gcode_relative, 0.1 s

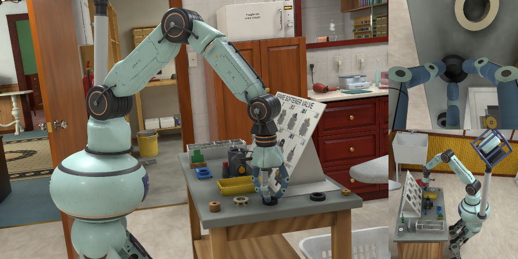R 417 -331 26, 0 0 -100, 50 87 0, 29, tips 0 -20 145, 20 11 145, -22 12 146. Base. Camera 99 -1384 449, 11 97 -19, 99 -13 -9

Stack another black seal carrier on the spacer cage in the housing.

G91 G1 X-0.4 Y3.4 Z10.3 A0.0 B0.0 C0.0 S14.3
M100 (thumb) 0.0 2.0 -1.3
M100 (index) -1.3 -1.2 -0.9
M100 (middle) 1.0 -1.1 -0.8
